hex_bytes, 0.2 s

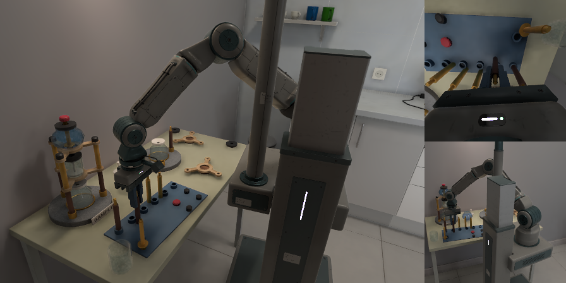R -202 533 678, 0 100 0, -38 0 -93, 14. Base. Camera 622, 2 44 90, 100 -4 0

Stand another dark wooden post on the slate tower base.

7FE8017AA800800800FF5800800800
